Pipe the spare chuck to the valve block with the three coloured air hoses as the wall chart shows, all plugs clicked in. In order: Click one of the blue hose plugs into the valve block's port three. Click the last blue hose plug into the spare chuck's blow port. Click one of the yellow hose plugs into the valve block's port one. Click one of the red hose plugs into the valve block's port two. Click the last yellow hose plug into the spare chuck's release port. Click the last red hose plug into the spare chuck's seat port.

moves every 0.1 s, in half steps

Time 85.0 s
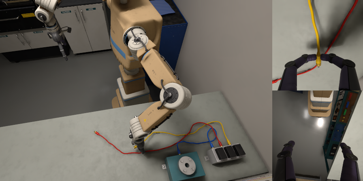C556 R385653432500600500532500405126t500426646i500574647e406580481 L496725306496600497557500418006t500514629i500491630e533614324

L501498506
hold
L501498504
hold
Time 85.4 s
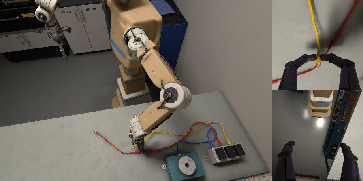C556 R385653432500600500532500405126t500426646i500574647e406580481 L496725306496600497557500418006t500514629i500491630e533614324

hold
hold
hold
hold
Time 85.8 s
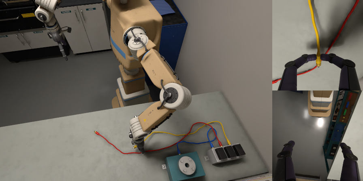C556 R385653432500600500532500405126t500426646i500574647e406580481 L496725306496600497557500418006t500514629i500491630e533614324

hold
hold
hold
hold
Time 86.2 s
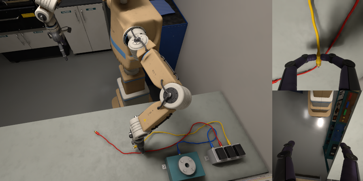C556 R385653432500600500532500405126t500426646i500574647e406580481 L496725306496600497557500418006t500514629i500491630e533614324

hold
hold
hold
hold
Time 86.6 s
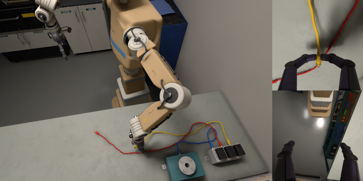C556 R385653432500600500532500405126t500426646i500574647e406580481 L496725306496600497557500418006t500514629i500491630e533614324

hold
hold
hold
hold
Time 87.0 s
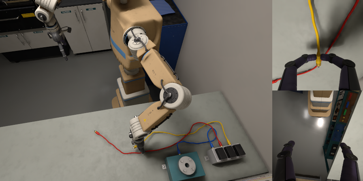C556 R385653432500600500532500405126t500426646i500574647e406580481 L496725306496600497557500418006t500514629i500491630e533614324

hold
hold
hold
L515480503500494500500
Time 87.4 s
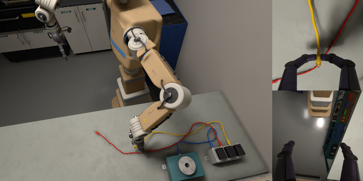C556 R385653432500600500532500405126t500426646i500574647e406580481 L496725306496600497557500418006t500514629i500491630e533614324

L533464503500484500500
L565450506500466500500
L592450506501452498500
L610464505503444497500
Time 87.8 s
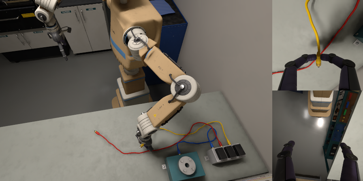C556 R385653432500600500532500405126t500426646i500574647e406580481 L507717307497600496573500432006t500514629i500491630e544610331

L620482505503440497500e559488550
L626494504503438497500
L622500505502440500500
L625500506502440500500
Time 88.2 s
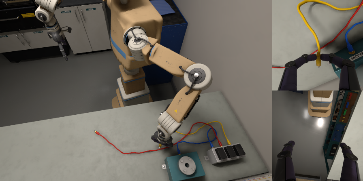C556 R385653432500600500532500405126t500426646i500574647e406580481 L532715307499600498595500468006t500514629i500491630e556607341

L625502506502442500500
L620508505504444499500e523518528
L610516505504448499500
L583528505501460498500
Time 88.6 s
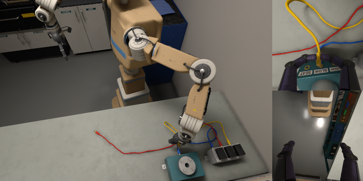C556 R385653432500600500532500405126t500426646i500574647e406581481 L556718308499600501600501507006t500514629i500491630e561610348

L563538506500472498500
L534536505
L517526504
L507512504500500498500
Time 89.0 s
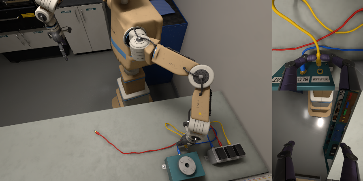C556 R385653432500600500532500405126t500426646i500574647e406581481 L565725308500600501598500520006t500514629i500491630e561616348

L503502503
hold
hold
L503498497496502501500
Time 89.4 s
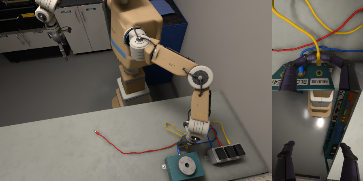C556 R385653432500600500532500405126t500426646i500574647e406580481 L565726308500600501598499520006t500514629i500491630e561616348

L506498490494504499500
L507498488494506499500
L506498488494506499500
L506498488
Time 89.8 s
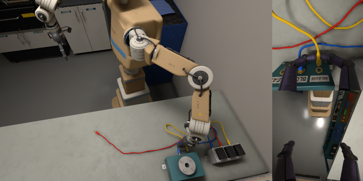C556 R385653432500600500532500405126t500426646i500574647e406580481 L566726305501600496599500517006t500514629i500491630e561617348

L504496491
L503496493
L503496493
L503496493
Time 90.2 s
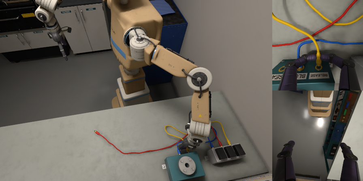C556 R385653432500600500532500405126t500426646i500574647e406580481 L567726303501600496599500517006t500514629i500491630e560617347

L503496493
L503498493i500523484
L504496491
L504496489
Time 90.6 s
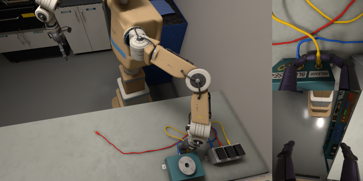C556 R385653432500600500532500405126t500426646i500574647e406580481 L567726302501600497599500516006t500514629i500491630e559618345

L503496487
L505498485
L505498485
L504496489
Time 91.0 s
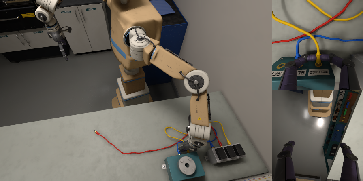C556 R385653432500600500532500405126t500426646i500574647e406581481 L567726300501600497599500517006t500514629i500491630e558619344

L502496491
hold
hold
L501498498
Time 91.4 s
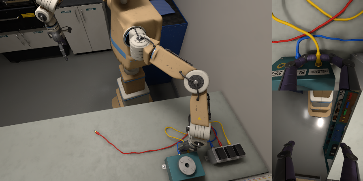C556 R385653432500600500532500405126t500426646i500574647e406581480 L567726300501600497599500517006t500514629i500491630e558619343

L501498504
L501498506
L500496508
hold
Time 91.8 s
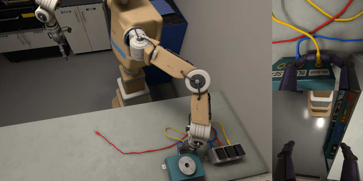C556 R385653431500600500532500405126t500426646i500574647e406581481 L567726301501600496599500516006t500514629i500491630e559618345

hold
Lt500489494i500518488
Lt500496498i500507497
Lt500501500i500499500
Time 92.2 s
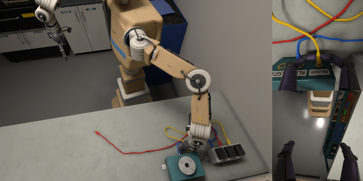C556 R385653432500600500532500405126t500426646i500574647e406580481 L567726301501600496599500516007t500515629i500490631e559618345

Lt500503500i500497500
Lt500505500i500496499
Lt500505500i500493499
Lt500501501i500493500
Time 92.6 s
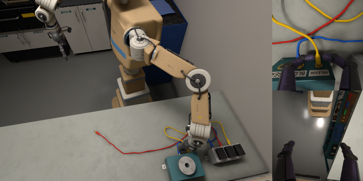C556 R385653432500600500532500405126t500426646i500574647e406580481 L567726301501600496599500517018t500520629i500485630e559618345

Li500496500
L499496504i500497501
L498484517500502500500t500499500
L491468533500506500500
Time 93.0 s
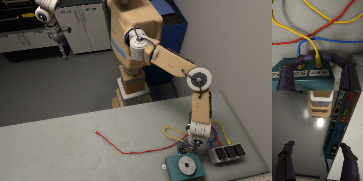C556 R385653431500600500532500405126t500426646i500574647e406581481 L567724303501600496599500516020t500518630i500482630e560617346

L470446538498520500500i500500501
L443436536498536500500i500501500
L412452528500550500500
L387478524502558500500
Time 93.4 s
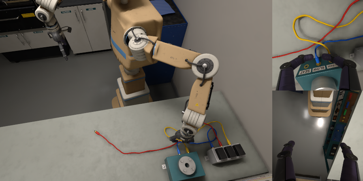C556 R385653432500600500532500405126t500426646i500574647e406581481 L553715309500600495599499489019t500518630i500482631e563605351

L375494521502562501500e478496468
L377498520500560502500
L375498521500562502500
L376498522500562502500
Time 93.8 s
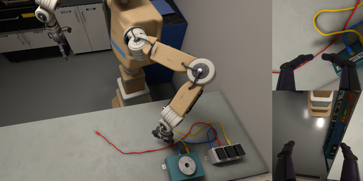C556 R385653432500600500532500405126t500426646i500574647e406580481 L527715313498600496585500448019t500518630i500482631e558604344

L376496522500562502500
L378496522500560502500e444522445
L380498522500560500500
L377498520500560500500
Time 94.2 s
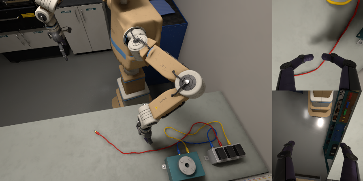C556 R385653432500600500532500405126t500426646i500574647e406581481 L502715317497600497556500417019t500518630i500482631e546608332

L377496520500560500500
L376496522500560502500
L376496522500560502500
L375496521500560502500
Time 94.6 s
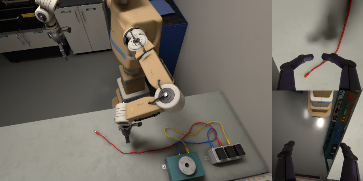C556 R385653432500600500532500405126t500426646i500574647e406580481 L476715320495600500516500401019t500518630i500482631e528614322

L377496520500560500500
L380498522498560500500e384528479
L380502522498560500500e378520489
L380506522499560502500
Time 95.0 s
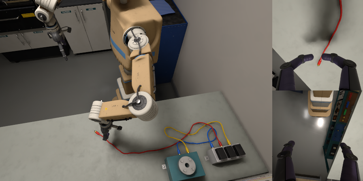C556 R385653432500600500532500405126t500426646i500574647e406580481 L451715324495600502473500404019t500518630i500482631e504620317

L396512520500550500500
L412518518500540500500
L438518514499528502500
L460516511499518502500
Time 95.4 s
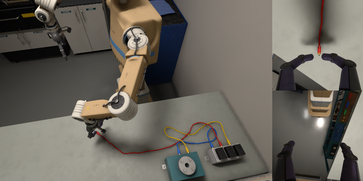C556 R384653431500600500532500405126t500426646i500574647e406580481 L434719327496600503449501414019t500518630i500482631e485624319

L481508506
hold
hold
hold
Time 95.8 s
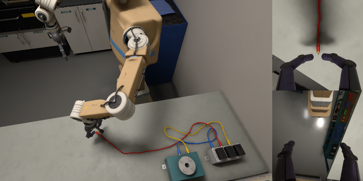C556 R385653432500600500532500405126t500426646i500574647e406580481 L433720327495600503447500415019t500518630i500482631e483625320

hold
hold
L504496501
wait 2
L501496504
hold
L501498504t500503500i500497500
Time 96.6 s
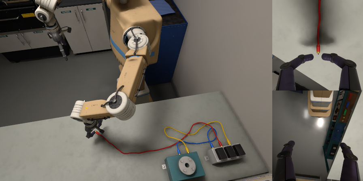C556 R385653432500600500532500405126t500426646i500574647e406580481 L433720327495600503448500415019t500518630i500482631e483625320

L500510502
L500524500500502500500t500503500
L500540500500504500500
L498550500
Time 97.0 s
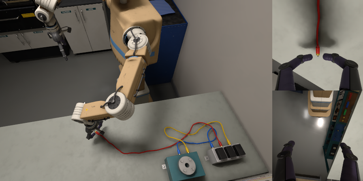C556 R385653432500600500532500405126t500426646i500574647e406580481 L433726327496600503446501416025t500521630i500479631e481627321

L498548500498504500500
L500540502
L502526501
L502514501
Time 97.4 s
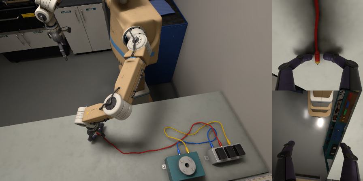C556 R385653431500600500532500405126t500426646i500574647e406580481 L432735326496600503445500417025t500522630i500479631e479632323

L503506503
hold
hold
hold
Lt500494500i500505500
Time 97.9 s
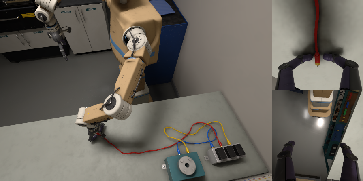C556 R385653432500600500532500405126t500426646i500574647e406580481 L432736327496600503445500417025t500521630i500480630e479633323

L500498502
Lt500495500
Lt500497500i500504500
L503498503i500504500
